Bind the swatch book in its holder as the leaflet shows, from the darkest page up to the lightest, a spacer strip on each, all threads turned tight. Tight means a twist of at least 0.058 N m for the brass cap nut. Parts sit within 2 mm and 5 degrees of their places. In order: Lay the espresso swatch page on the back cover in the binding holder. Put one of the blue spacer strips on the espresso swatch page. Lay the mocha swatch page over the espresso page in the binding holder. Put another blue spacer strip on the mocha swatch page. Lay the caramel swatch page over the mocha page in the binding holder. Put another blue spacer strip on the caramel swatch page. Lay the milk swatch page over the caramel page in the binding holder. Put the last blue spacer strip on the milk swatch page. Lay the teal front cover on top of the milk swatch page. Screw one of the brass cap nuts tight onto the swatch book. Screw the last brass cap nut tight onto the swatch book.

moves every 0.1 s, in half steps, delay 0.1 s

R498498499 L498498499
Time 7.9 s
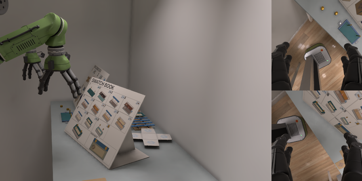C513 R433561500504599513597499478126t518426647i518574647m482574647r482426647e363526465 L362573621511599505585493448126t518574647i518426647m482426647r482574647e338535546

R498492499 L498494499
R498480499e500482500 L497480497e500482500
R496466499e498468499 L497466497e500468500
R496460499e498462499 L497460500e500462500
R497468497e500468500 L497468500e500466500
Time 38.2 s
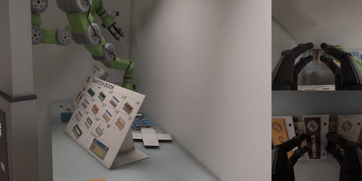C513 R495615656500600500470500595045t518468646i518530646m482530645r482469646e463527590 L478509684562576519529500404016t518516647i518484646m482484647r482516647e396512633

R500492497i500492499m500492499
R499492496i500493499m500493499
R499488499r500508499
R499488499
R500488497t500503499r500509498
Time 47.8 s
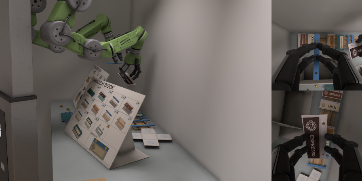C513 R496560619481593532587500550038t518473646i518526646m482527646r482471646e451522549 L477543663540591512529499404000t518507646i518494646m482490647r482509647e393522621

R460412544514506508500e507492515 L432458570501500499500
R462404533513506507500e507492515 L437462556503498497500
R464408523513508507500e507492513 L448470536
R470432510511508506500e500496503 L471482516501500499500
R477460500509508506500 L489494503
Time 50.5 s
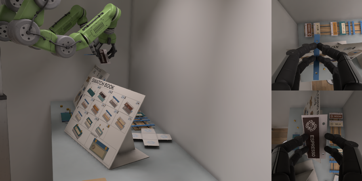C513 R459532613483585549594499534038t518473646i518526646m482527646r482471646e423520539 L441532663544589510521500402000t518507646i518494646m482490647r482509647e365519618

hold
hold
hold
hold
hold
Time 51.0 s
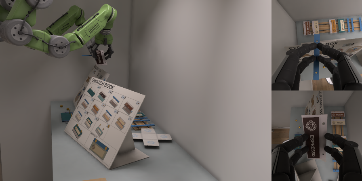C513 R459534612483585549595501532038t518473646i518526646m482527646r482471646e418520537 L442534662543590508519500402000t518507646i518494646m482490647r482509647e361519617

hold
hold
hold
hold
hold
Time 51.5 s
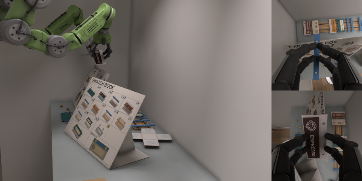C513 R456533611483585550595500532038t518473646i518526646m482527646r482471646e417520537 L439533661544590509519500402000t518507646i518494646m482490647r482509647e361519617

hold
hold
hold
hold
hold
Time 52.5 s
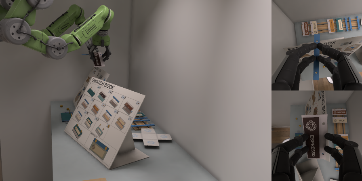C513 R454538610485588546595500530038t518473646i518526646m482527646r482471646e414522535 L441532659544590506514500401000t518507646i518494646m482490647r482509647e361518617

R423562475479504494500 L523470465500530500500
R422562476481502495500 L526472464500532500500
R422560476481500495500 L526472467498532499500
R423560477482500496500 L526472470498530499500
R422562479482498496500 L521476473500524500500
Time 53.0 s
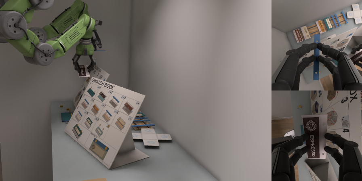C513 R434554603492595530596500527038t518473646i518526646m482527646r482471646e402528525 L447525650544590494486500401000t518507646i518494646m482490647r482509647e367512619

R422566479482498496500 L515482478500518500500
R427570480484498498500 L506488487501510498500
R432572482485496496500 L499494494501504498500
R441580484485496496500e502506488 Le506510505
R449586487485496496500
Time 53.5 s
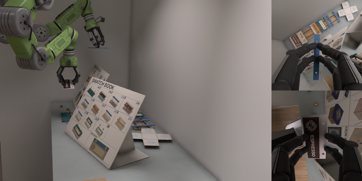C513 R415573598496599515596500529038t518473646i518526646m482527646r482471646e400532516 L451521646542590488472500404000t518507646i518494646m482490647r482509647e370508620

R462590490485498496500
R474592494485498496500
R487578497490498497500 L498500499
R494560498494498498500
R497532498
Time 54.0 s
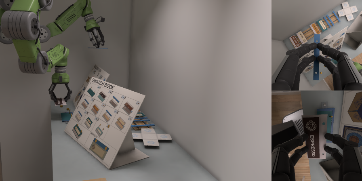C513 R406596596500600501595500531038t518473646i518526646m482527646r482471646e401536518 L451521646542590488472500404000t518507646i518494646m482490647r482509647e371509620

R497510498500500500500
hold
hold
R500508516
R504518531
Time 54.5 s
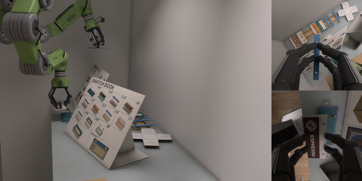C513 R406601595500600500595500532038t518473646i518526646m482527646r482471646e401537518 L451521646543590488472500404000t518507646i518494646m482490647r482509647e371509620

R503524538
R503522535
R501512521
hold
hold
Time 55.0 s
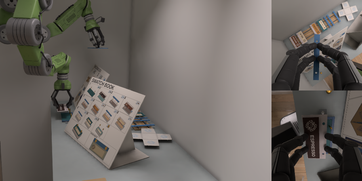C513 R407606604500600500595500531038t518473646i518526646m482527646r482471646e402539527 L451521646542590488472500404000t518507646i518494646m482490647r482509647e371509620

hold
hold
hold
hold
R515502494500500503500
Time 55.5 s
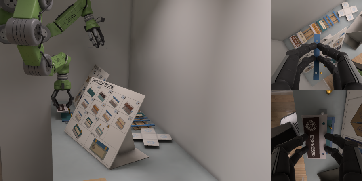C513 R406606604500600500595500532038t518473646i518526646m482527646r482471646e402539527 L451521646543590488472500404000t518507646i518494646m482490647r482509647e371509620

R529506490498500506500
R534510486497500508500
R530512488498500506500
R519514492
R507512498
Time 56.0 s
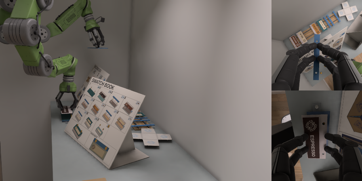C513 R413608601495600498595506531038t518473646i518526646m482527646r482471646e402539527 L451521646543590488472500404000t518507646i518494646m482490647r482509647e371509620

R500510500
R498510499
hold
hold
hold
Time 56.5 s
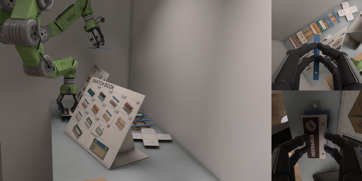C513 R414611601495600498595505531035t518475645i518526646m482526646r482470646e402540527 L451521646543590488472500404000t518507646i518494646m482490647r482509647e371509620

R498502499
R498506499
hold
hold
R498494499
R498492499
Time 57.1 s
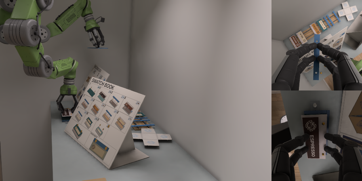C513 R414612601495600498595505532035t518475645i518526646m482526646r482470646e402540527 L451521646543590488472500404000t518507646i518494646m482490647r482509647e371509620

R498496499
R498502499
R498506499
R498506499
hold
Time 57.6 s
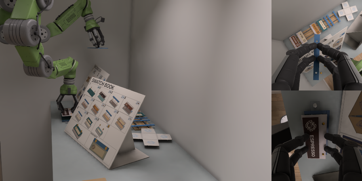C513 R414612601495600498595505531035t518475645i518526646m482526646r482470646e402540527 L451521646543590488472500404000t518507646i518494646m482490647r482509647e371509620

R498502499
Rt500504500i500493499m500493499r500507499
Rt500505500
R498494499t500494502i500510502m500509502r500491502
R498472499503500500500t500486502i500518502m500517502r500484502
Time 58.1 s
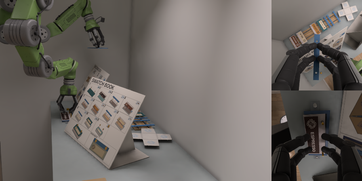C513 R414612601495600498595505531023t518479645i518518644m482518644r482481644e402541527 L451521646543590488472500404000t518507646i518494646m482490647r482509647e371509620

R498446499504500501500t500483501i500520502m500520502r500481502
R501420498510500503500
R507404498515502504500t500495500
R511398499516502505500
R516396502516500505500
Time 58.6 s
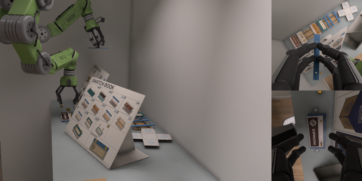C513 R414596602493600506595504531060t518461646i518538647m482538647r482462647e401536523 L451521646543590488472500404000t518507646i518494646m482490647r482509647e371509620

R522398507518500504500i500501500
R531402509518500504500
R541406512518500504500e503482515
R549408516518500504500e509484525
R556416519516502505500
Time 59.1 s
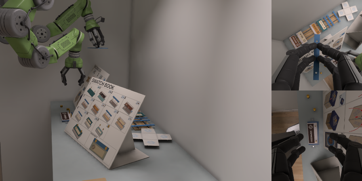C513 R423567605489596524595503532062t518461647i518539647m482538647r482461647e401529523 L451521646543590488472500404000t518507646i518494646m482490647r482509647e371509620

R564422523516502505500
R570428525518500504500e530484542
R574432526519500502500e540492547
R579438527519500505500
R580440528519500505500 L497502498
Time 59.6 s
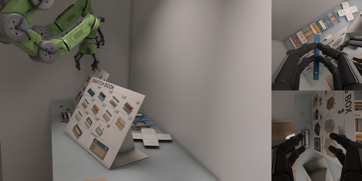C513 R442547612485590540595502532062t518461647i518539647m482538647r482461647e410524534 L451521646543590488472500404000t518507646i518494646m482490647r482509647e371509620

R580440528518502504500 L487518484500508500500e492520494
R579438527519502502500 L475540470500514500500
R574434526519500502500 L460556453500522500500
R567430522519500502500 L450562440500526500500
R553436517516502502500 L445564431499528502500
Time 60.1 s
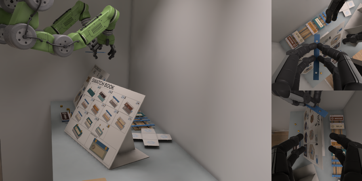C513 R461532619481583553595501532062t518461647i518539647m482538647r482461647e422518542 L446529640541590484463501407000t518507646i518494646m482490647r482509647e365516617

R538450513513502503500 L442560428499528502500
R521470506 L442558428499530502500
L442560428499530502500
L444564432499528502500
R496500499501500498500 L445568434499530502500
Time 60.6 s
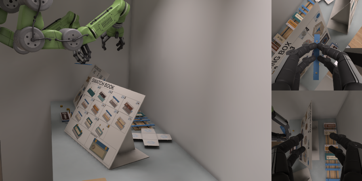C513 R471521622479577560595501532062t518461647i518539647m482538647r482461647e430512545 L431545622536590474440501420000t518507646i518494646m482490647r482509647e349526606

L450576440497530500500
L457584445498528499500
L465590454500528500500
L469594462499528502500
L477600471499528502500
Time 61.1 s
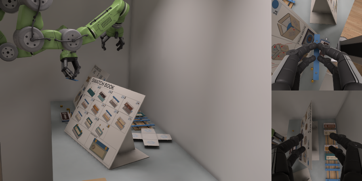C513 R470521622480577560595500532062t518461647i518539647m482538647r482461647e430512545 L419566606528590466421501438000t518507646i518494646m482490647r482509647e335535599

L482604478500528500500
L488604486500528500500
L492602491500526500500
L495588496501520498500
L497568498501514498500
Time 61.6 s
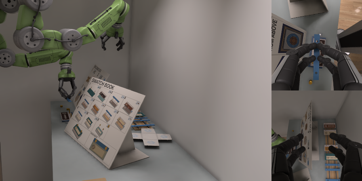C513 R470521623480577560595500532062t518461647i518539647m482538647r482461647e430512545 L415594601517590459408499460000t518507646i518494646m482490647r482509647e332543598

L498536499
hold
L497500500
hold
hold
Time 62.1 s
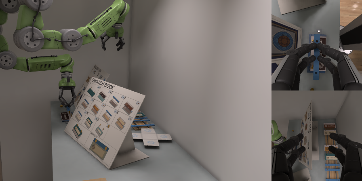C513 R470521623480577560595500532062t518461647i518539647m482538647r482461647e430512545 L414604601515590458406500466000t518507646i518494646m482490647r482509647e333545598

L514506496506500502500
L526514493510500503500
L521516493508500503500
L508516496
L500514497
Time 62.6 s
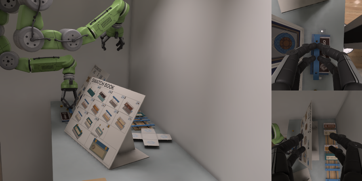C513 R470521623480577560595500532062t518461647i518539647m482538647r482461647e430512545 L418607600513592463406499466000t518507646i518494646m482490647r482509647e336546600

L496510499501500498500
L497506500
hold
hold
L498498499
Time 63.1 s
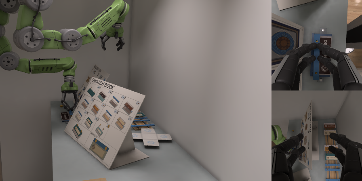C513 R470521623480577560595500532062t518461647i518539647m482538647r482461647e430512545 L418609600513592463406500466000t518507646i518494646m482490647r482509647e336547600

hold
L498502499
L498508499
L498510499
L498508499
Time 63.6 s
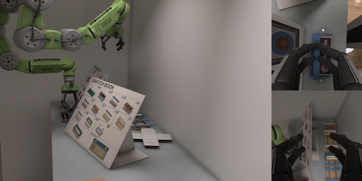C513 R470521623480577560595500532062t518461647i518539647m482538647r482461647e430512545 L418610600513592463406500466000t518507646i518494646m482490647r482509647e336547600

L498508499
L498510499
L498510499
L499508502
L499508502
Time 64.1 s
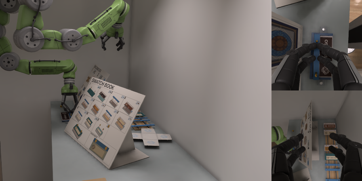C513 R470521623480577560595500532062t518461647i518539647m482538647r482461647e430512545 L418613600513592463406500466000t518507646i518494646m482490647r482509647e337547600

L498508499
L497506498t500502500i500499499m500502499r500498499
Lt500508500i500493500m500496499r500504499
L498500499t500511501i500488501m500491500r500509500
Lt500510501i500489501m500491500r500510500
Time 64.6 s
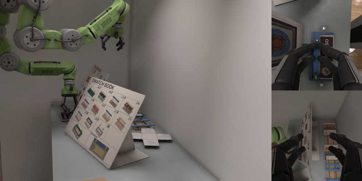C513 R470521623480577560595500532062t518461647i518539647m482538647r482461647e430512545 L418615600513592463406500466005t518511646i518490646m482489646r482511646e337548600

Lr500507501
Lt500502500
hold
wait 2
R498494499 L498494499
R498484499e502486501 L498484499e502486501
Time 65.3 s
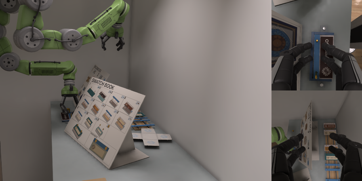C513 R470521623480577560595500532062t518461647i518539647m482538647r482461647e430512545 L418615600513592463406500466022t518519647i518481647m482481646r482519647e337548600

R497476500e500476500 L498476499e502476501
R497478500e500478500 L498478499e502478501
R497490498
hold
hold
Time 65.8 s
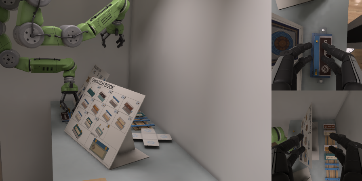C513 R470517623480577560595500532062t518461647i518539647m482538647r482461647e430508545 L418610600513592463406500466022t518519647i518481647m482481646r482519647e337544600

hold
R511516483t500504500i500496500m500496500r500504500 L497478500500494500500t500504500i500496500m500496500r500504500
R524536463t500510500i500490500m500490500r500510500e504522482 L497456500498488499500t500509500i500490500m500490500r500509500
R538552446t500512500i500488500m500488500r500512500e507530478 L501440506497478498500t500514500i500485500m500485500r500514500
R544560438t500512500i500488500m500488500r500512500e510532477 L503434512496468499500t500516500i500483500m500483500r500517500
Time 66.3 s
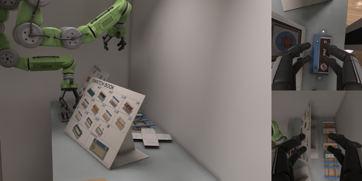C513 R474522618480577560595500532050t518467647i518533647m482533647r482467647e430510543 L418605600516592463408500460033t518525647i518476647m482476646r482524647e335543600

R542556444t500512500i500488500m500488500r500512500e507524478 L504432521494464498500e491488495
R532544456 L508436529495464496500e491492493
R516526477t500504499i500493498m500494498r500506498 L507440536495464496500e495490493
R503508492t500502500i500498500m500498500r500502500e500504497 L509440540495464496500e499486494
R497498500498500499500t500501500i500499500m500499500r500501500 L509444543495466496500
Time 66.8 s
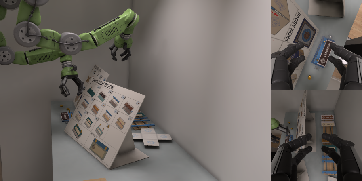C513 R483534607480577561595500532022t518481646i518519646m482519646r482481646e432516538 L421587608530589467427500432061t518539647i518461647m482461646r482539647e331540597

Rt500504499i500494499m500495499r500505499 L512446546497466495500
Rt500502500i500498500m500499500r500501500 L514450547497464495500
Rt500501500i500498500m500499500r500501500 L515452548498464496500
Rt500504499i500495499m500495499r500505499 L517452549498464496500
Rt500500501i500499500m500500501r500500501 L519454551498464493500
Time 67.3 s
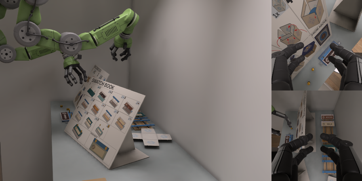C513 R483534607480577560595500532017t518484646i518516646m482517646r482483646e432516538 L425573621544587476453500412061t518539647i518461647m482461646r482539647e333537597

Rt500503499i500495499m500495499r500505499 L517456552498464493500
Rt500498501i500502501m500502501r500499501 L517456552499464494500
L519456553499464494500
Rm500502501r500498501 L520458552499464494500
L521460550499464494500
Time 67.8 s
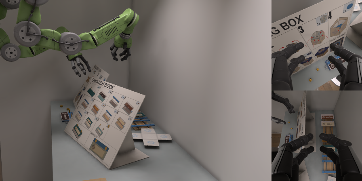C513 R483534607480577560595500532015t518484647i518515646m482515646r482485646e432516538 L431561636554584491485499401061t518539647i518461647m482461646r482539647e337535599

L523460551502462494500
L526460551502464494500
L530458546502464494500
L532458540502464494500
L538456530502464494500
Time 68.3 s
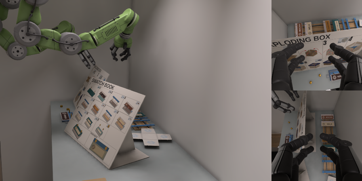C513 R483534607480577560595500532015t518484647i518515646m482516647r482485647e432516538 L440549651558581513522500402061t518539647i518461647m482461646r482539647e345532605

L538460500501464496500
L536462470504462495500
L530460455504462495500
L526456457502466497500
L521458476502470497500
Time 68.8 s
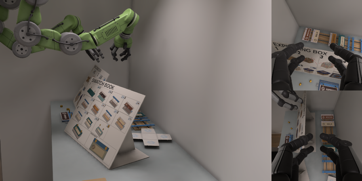C513 R483534607480577560595500532015t518484647i518515646m482516647r482485647e432516538 L448540647553578532551500414062t518539647i518461647m482461646r482539647e351530605

L518464496501476496500
L509478505500488497500
R497500500
L497498500500500500500
hold
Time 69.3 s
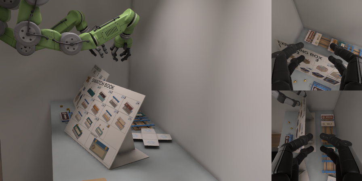C513 R483534607480577560595500532016t518484647i518515646m482516647r482485647e432516538 L452534646550577539562500422062t518539647i518461647m482461646r482539647e357527605

hold
hold
B501499497
B503497490
B507494479
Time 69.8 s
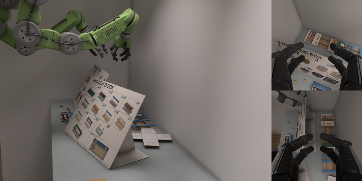C513 R484534605481577560595500531016t518484647i518515646m482516647r482485647e432516537 L453533645550577539561500421062t518539647i518461647m482461646r482539647e359527605

B510491467
B514488456
L503500495 B517485447
B519482438
B520480432
